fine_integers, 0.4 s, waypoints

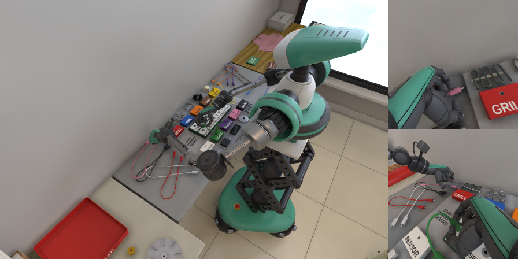R 395 138 891, -30 68 -67, 92 39 -1, 1, tips 18 35 106, 19 58 107, 6 45 63, -10 43 56, -22 41 51. L 559 307 847, 4 -37 -93, -99 -14 1, 13, tips 18 -27 106, 18 -67 108, 7 -43 74, -10 -40 66, -22 -39 60. Base. Camera -98 951 1942, 37 -55 -75, -83 -56 0
39456,13755,89065,-13146,-19870,-5707,118,1817,3505,10551,1876,5793,10732,620,4453,6284,-986,4302,5562,-2177,4142,5103,55927,30667,84653,21582,-18669,4070,1322,1760,-2673,10631,1761,-6667,10753,664,-4323,7420,-973,-3985,6598,-2153,-3910,5961,0,0,0

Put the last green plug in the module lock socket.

39476,13365,88015,-13147,-19866,-5705,0,1948,4420,10141,2045,4818,10199,620,4455,6276,-1003,4245,5580,-2120,4097,5137,57303,30940,83306,21313,-18928,4016,1367,1761,-2683,10646,1762,-6671,10749,665,-4324,7431,-976,-3976,6598,-2118,-3918,5950,11,10,0
